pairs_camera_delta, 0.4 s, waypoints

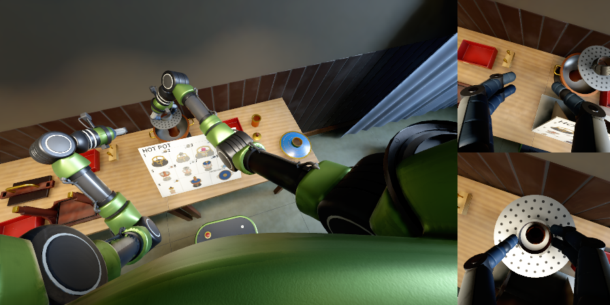R -305 -182 830, -26 14 96, 75 -59 29, 50, tips 0 -33 145, 12 34 146, -12 34 146. L -453 -62 682, -27 -9 96, 88 -43 21, 58, tips 0 38 146, 12 -37 147, -12 -37 147. Base. Camera 907, 0 -44 -90

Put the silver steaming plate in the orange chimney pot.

R: position x=+0 y=+29 z=+59 rotation rx=+0.5 ry=+0.5 rz=-0.3 grip=-15 thumb thumb_x=+0 thumb_y=+22 thumb_z=-6 index index_x=+0 index_y=-18 index_z=-4 middle middle_x=+0 middle_y=-17 middle_z=-3 | L: rotation rx=+0.0 ry=-0.1 rz=+0.0 grip=-1 thumb thumb_x=+0 thumb_y=+0 thumb_z=+0 middle middle_x=+0 middle_y=+0 middle_z=+0 | base forward=+0 left=+0 turn_left=+0.0
